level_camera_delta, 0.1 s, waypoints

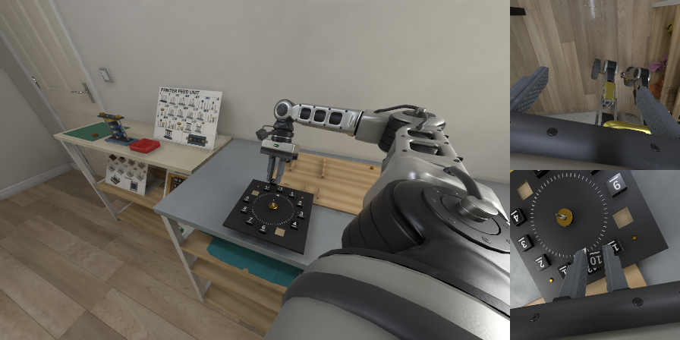R 61 334 439, -16 91 -37, -78 11 61, 21. L -425 110 -88, 0 100 0, 66 0 75, 110. Base. Head -49 34. Camera 427, 0 57 82, 100 0 0

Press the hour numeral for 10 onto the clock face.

R455502493496477513479 L500500500 B500500500 E501500
